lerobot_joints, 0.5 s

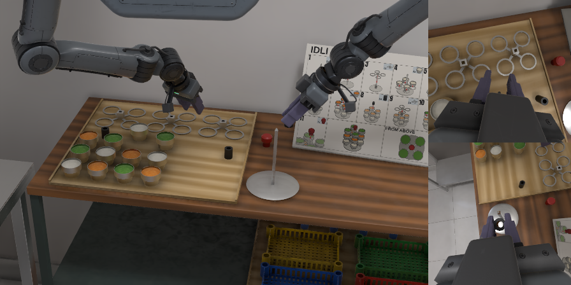R joints -30 82 -32 125 -22 -2 16, 175 -252 210, 7 60 -80, 99 -11 1, 21. L joints 11 22 -63 91 0 -48 38, 406 3 110, 48 -28 -83, -51 -86 0, 35. Torso joints 709. Base. Camera -1400 -122 1057, 86 3 -51, 4 -100 2
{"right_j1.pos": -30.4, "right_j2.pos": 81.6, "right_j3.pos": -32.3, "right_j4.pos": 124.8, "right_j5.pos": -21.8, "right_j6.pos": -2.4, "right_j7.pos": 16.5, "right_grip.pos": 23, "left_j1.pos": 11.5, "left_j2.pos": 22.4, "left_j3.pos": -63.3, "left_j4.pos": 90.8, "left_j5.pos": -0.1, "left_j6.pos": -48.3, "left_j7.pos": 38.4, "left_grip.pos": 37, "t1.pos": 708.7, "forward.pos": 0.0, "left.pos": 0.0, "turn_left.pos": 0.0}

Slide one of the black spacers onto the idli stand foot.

{"right_j1.pos": -27.7, "right_j2.pos": 76.5, "right_j3.pos": -32.8, "right_j4.pos": 125.9, "right_j5.pos": -25.8, "right_j6.pos": -7.0, "right_j7.pos": 16.3, "right_grip.pos": 16, "left_j1.pos": 13.4, "left_j2.pos": 18.4, "left_j3.pos": -60.5, "left_j4.pos": 77.1, "left_j5.pos": 11.4, "left_j6.pos": -44.8, "left_j7.pos": 44.1, "left_grip.pos": 37, "t1.pos": 708.6, "forward.pos": 0.0, "left.pos": 0.2, "turn_left.pos": 0.0}
